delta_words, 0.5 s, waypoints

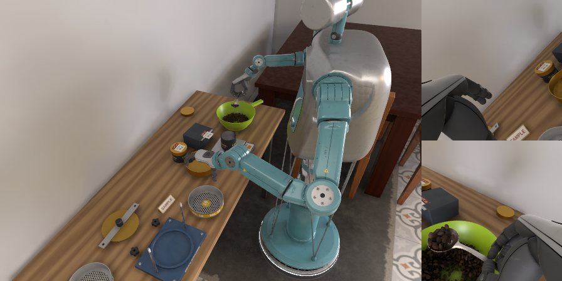R 101 941 1449, -5 88 -47, -96 9 27, 0, tips 18 35 107, 20 53 107, 6 36 90. L -83 828 793, -25 95 16, 80 30 -52, 96, tips 15 12 123, 21 -106 124, 4 -106 125. Base. Camera 1076, -4 65 76, 100 6 0

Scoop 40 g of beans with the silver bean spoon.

R down 2 tipnear 1 open 1t500503498i500497498m500500500 L right 0 B500500500
